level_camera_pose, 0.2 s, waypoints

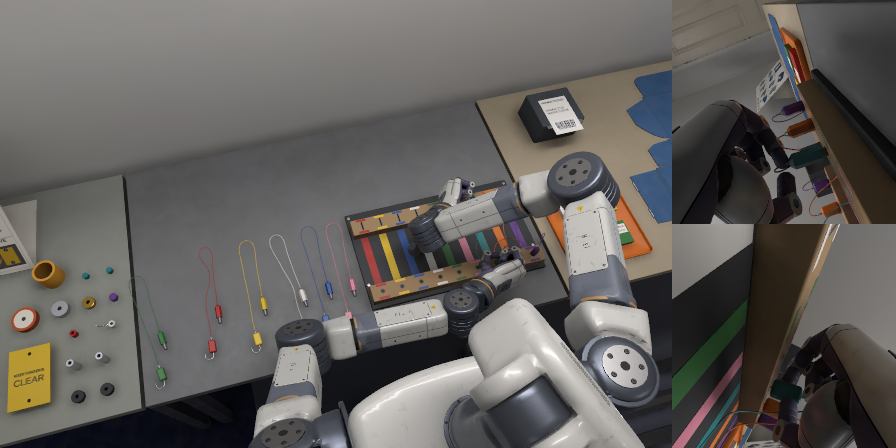R 347 1089 618, 90 39 19, -25 10 96, 2, tips 13 36 105, 18 60 108, 7 45 63, -10 43 56, -22 42 51. L 378 1059 471, 11 34 93, -99 6 9, 0, tips 18 -35 106, 19 -54 108, 6 -43 74, -10 -40 66, -21 -39 59. Base. Camera 1936, 0 89 45, 100 0 0
R587772405590539519475510596002t500500500i500500500m500500500r500500500l500500500 L594765368511534593401506509000t500500500i500500500m500500500r500500500l500500500 B500500500

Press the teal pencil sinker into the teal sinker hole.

R587775404590539519475513596001t509524485i506476482m500499501 L595765368511534593401506509000t500502500i501505499
